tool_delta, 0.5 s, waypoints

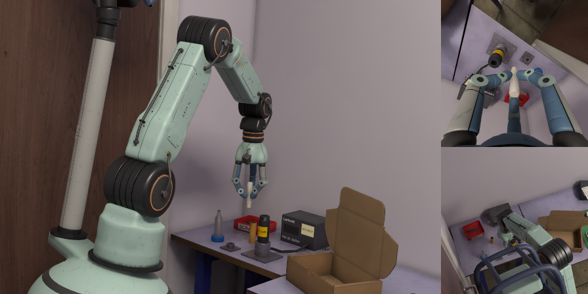R 109 454 1853, 0 100 0, -74 0 67, 9, tips 0 -13 146, 11 6 146, -11 5 146. Base. Camera 633, 1 17 98, 100 -6 0

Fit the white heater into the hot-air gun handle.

R481455503500500473491t500513493i482490488m518491489 B500500500
